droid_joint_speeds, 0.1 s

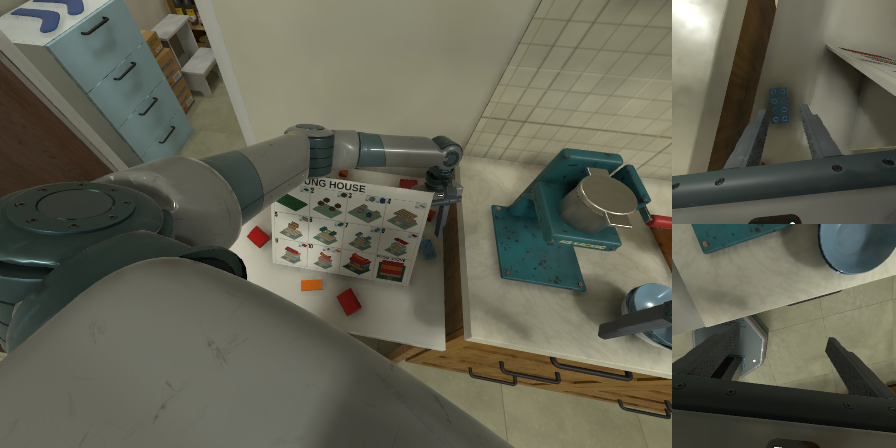R joints 122 65 -136 131 89 -69 61, 443 -361 310, 0 0 -100, 0 -100 0, 128. L joints 59 16 -78 65 84 -79 -91, 610 35 74, -27 -26 -93, -70 71 1, 47. Torso joints 830. Base. Head 34 58. Camera 113 36 800, 43 30 -85, 56 -83 0

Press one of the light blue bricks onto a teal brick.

[0.00, 0.00, 0.00, 0.00, 0.00, 0.00, 0.01, 0.00, -0.06, -0.13, -0.01, -0.27, 0.00, 0.02, -0.21, 0.63, 0.000, 0.000, 0.000, 0.00, 0.00, 0.00]
